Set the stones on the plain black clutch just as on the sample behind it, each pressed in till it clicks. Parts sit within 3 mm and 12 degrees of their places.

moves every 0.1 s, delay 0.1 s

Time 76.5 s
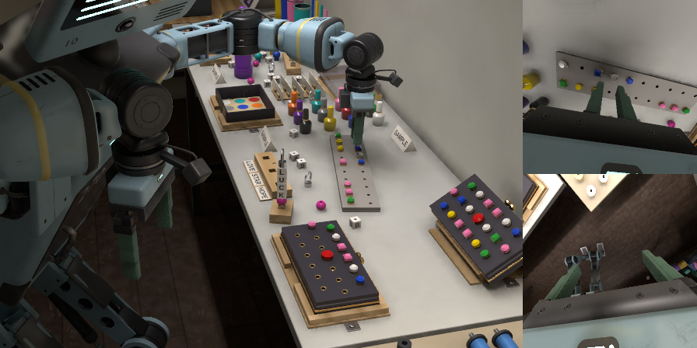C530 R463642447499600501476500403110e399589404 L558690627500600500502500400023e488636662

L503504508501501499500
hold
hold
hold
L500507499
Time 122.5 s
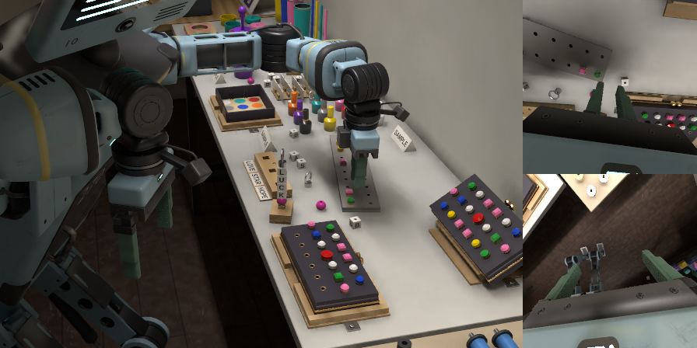C530 R463642447499600501476500403110e399589404 L551683569500600499509499400023e508635636

L508506552501503500500e482502530
L508508552500503500500e482502528
L509509552500502500500e481502526
L508511551500502500500e482502523
L507511546500503500500e483501520
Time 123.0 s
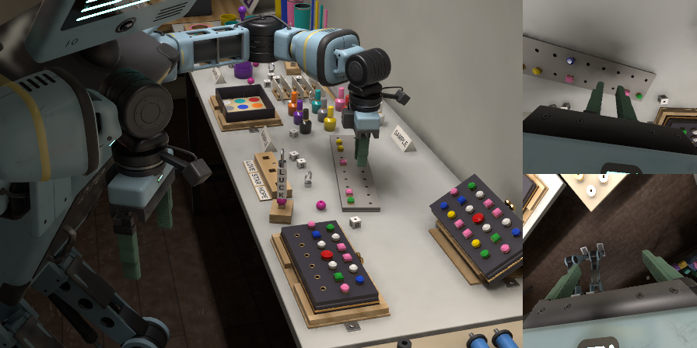C530 R463641447499600501476500403110e399589404 L556686597500600500504500400023e498636651

L505513540501503500500
L505510528
L503508517500501500500
L501504508500501500500
hold
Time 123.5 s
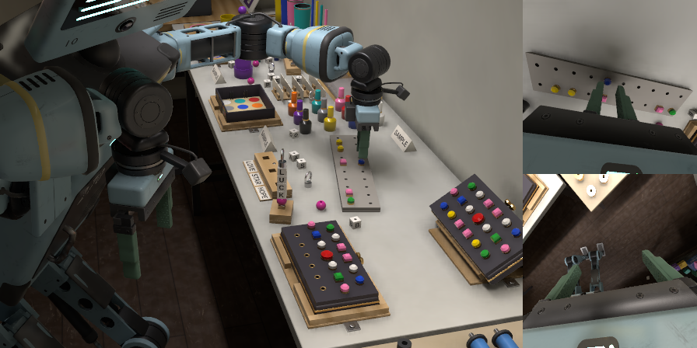C530 R463642447499600501476500403110e399589404 L559692613500600500501500400023e494637656

hold
hold
hold
L501506500
L501513499
L500515499
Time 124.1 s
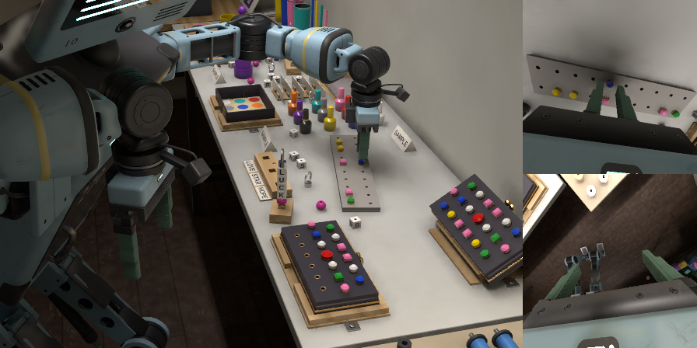C530 R463642447499600501476500403110e399589404 L559694613500600500500500400023e494638656

L500511500
L500508501
L500505500
L500503500
hold
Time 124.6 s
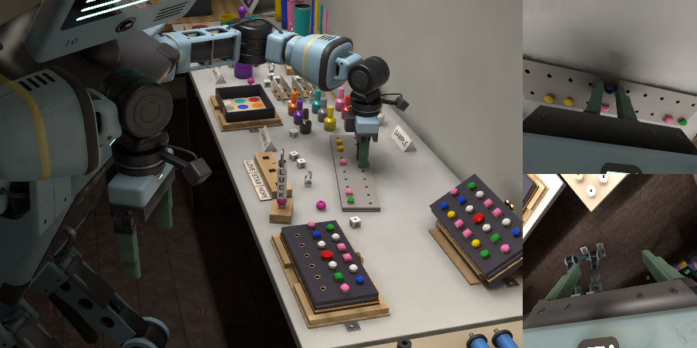C530 R463642447499600501476500403110e399589404 L559698613500600500500500400023e494639655

hold
L500499500500500500477
hold
hold
hold
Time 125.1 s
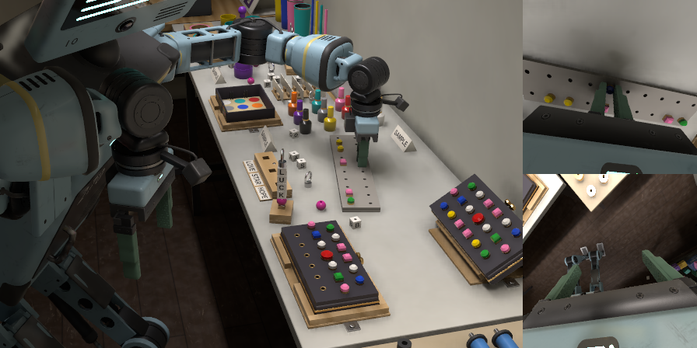C530 R463642447499600501476500403110e399589404 L559698613500600500500500400014e494639655

L500499500
L500494500
L500488500
L499484496500499500500
L498483490500498500500
L494483477500498500500
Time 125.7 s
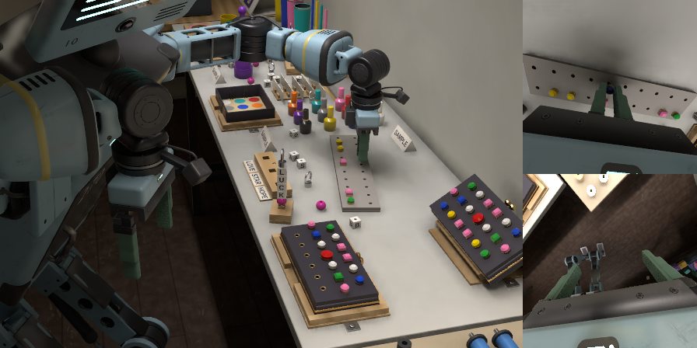C530 R463642447499600501476500403110e399589404 L559692612500600500502500400014e495638655

L491484465500497500500e510493490
L488486455500497500500e513493486
L485487451500497500500
L483489449500496500500
L482491449500496500500
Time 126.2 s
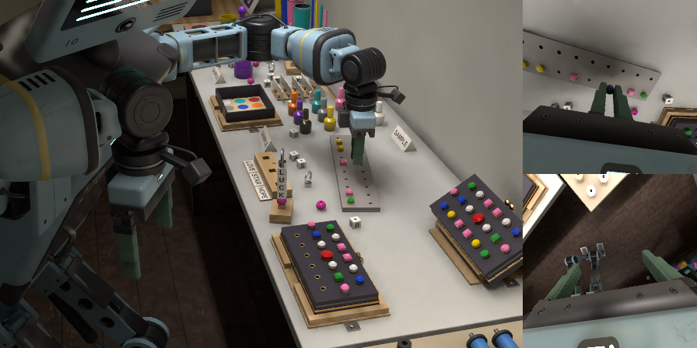C530 R463641447499600500476500403110e399589405 L551685588501600500508500400014e501635647

L481493450500497501500
L479494450500497501500e515497476
L478496450499497500500
L478497451499497500500
L477499451500496500500
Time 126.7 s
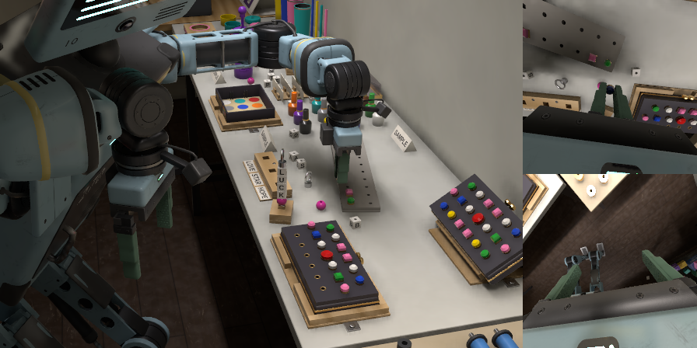C530 R463642447499600500476500403110e399589404 L539682562500600500514500401014e509635633

L475500452500496500500
L473501453500497500500e512500466
L472502455499497500500e510500466
L473504459499497500500e508501467
L475505465500497500500
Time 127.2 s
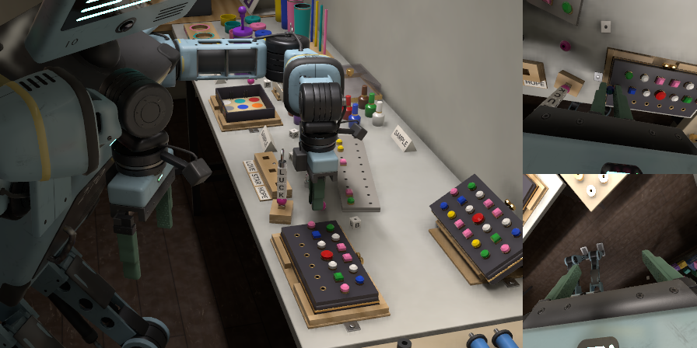C530 R463641446499600500476500403110e399589405 L525683538501600500520500402014e515636614

L480505476500497500500
L487503486
L493502494
hold
hold
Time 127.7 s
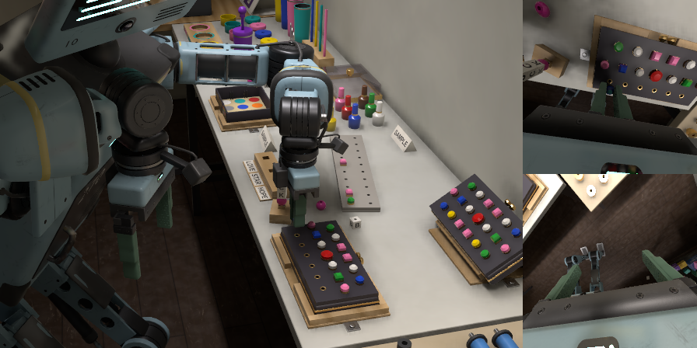C530 R463642447499600501476500403110e399589405 L518684530501600500523500403014e516637607

hold
L501506500
L501513501500499500500
L501514501
L500510500500500500500
L500509500
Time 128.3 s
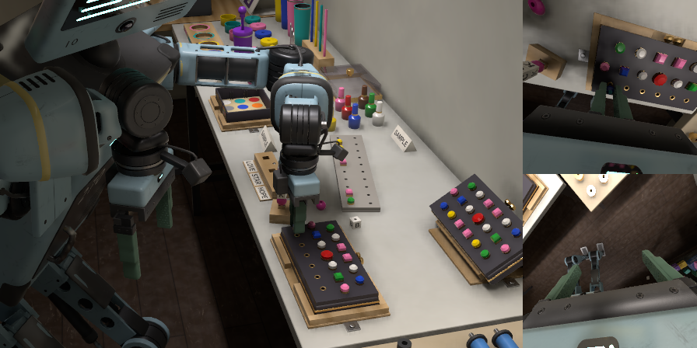C530 R463642447499600501476500403110e399589404 L519689531500600500524500403014e516640608

L500510500
L500511500
L500512500
L500513500
hold
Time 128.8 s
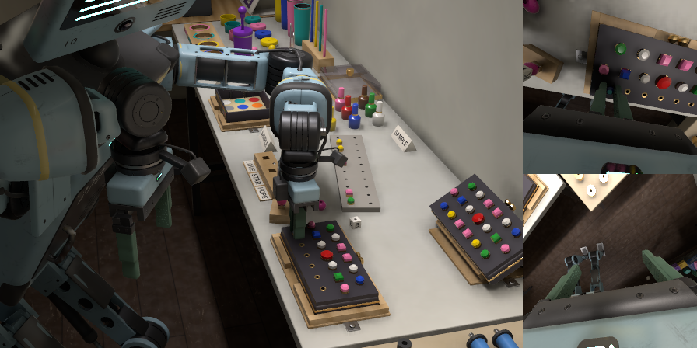C530 R463641447500600500476500403110e399589405 L519691531501600500523500403014e516641608

hold
hold
L500506500
L500501500
L500500500
L500500500500500500510
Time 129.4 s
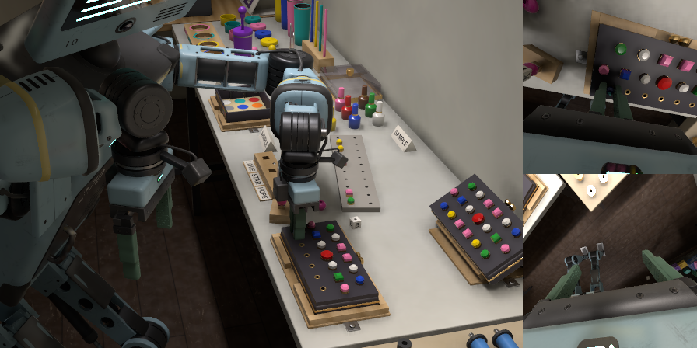C530 R463642446499600501476500403110e399589404 L519691531500600500523500403014e516641608

L500500500500500500509
hold
hold
L500499500
L500494500
L500488501
